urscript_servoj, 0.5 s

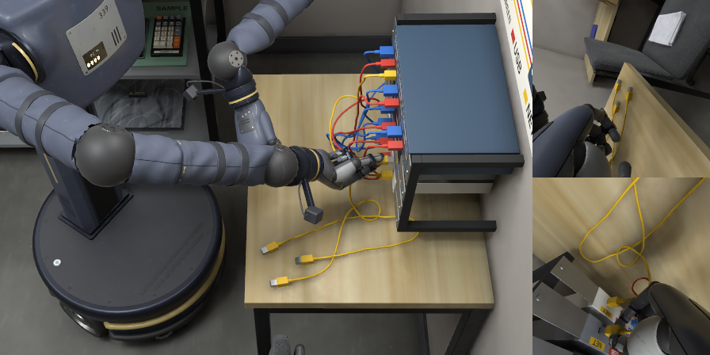R joints 105 6 -130 76 3 6 -58, 658 139 143, 54 84 4, -12 12 -99, 0, tips 15 37 124, 16 58 125, 6 45 63, -10 43 56, -22 42 51. L joints 79 38 -94 130 32 -73 33, 473 62 80, 42 28 -87, -55 84 0, 16, tips 17 -25 107, 17 -68 108, 6 -43 74, -10 -40 66, -22 -39 59. Torso joints 647. Camera 1019 -656 1394, -34 43 -84, 81 58 -3
servoj([1.8268, 0.1048, -2.2736, 1.3347, 0.0466, 0.1068, -1.0111]) # right
rq_move(255) # right
set_thumb([0.015, 0.037, 0.124]) # right
set_index([0.016, 0.058, 0.125]) # right
set_middle([0.006, 0.045, 0.063]) # right
set_ring([-0.010, 0.043, 0.056]) # right
set_little([-0.022, 0.042, 0.051]) # right
servoj([1.3804, 0.6645, -1.6364, 2.2627, 0.5556, -1.2795, 0.5793]) # left
rq_move(214) # left
set_thumb([0.017, -0.025, 0.107]) # left
set_index([0.017, -0.068, 0.108]) # left
set_middle([0.006, -0.043, 0.074]) # left
set_ring([-0.010, -0.040, 0.066]) # left
set_little([-0.022, -0.039, 0.059]) # left
set_torso([0.647])

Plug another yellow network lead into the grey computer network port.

servoj([1.8049, 0.0925, -2.2635, 1.2843, 0.0457, 0.1357, -1.0109]) # right
set_thumb([0.019, 0.071, 0.107]) # right
set_index([0.023, 0.025, 0.107]) # right
set_ring([-0.011, 0.043, 0.056]) # right
set_little([-0.021, 0.041, 0.052]) # right
servoj([1.3798, 0.6667, -1.6365, 2.2607, 0.5562, -1.2752, 0.5774]) # left
rq_move(212) # left
set_little([-0.021, -0.039, 0.059]) # left
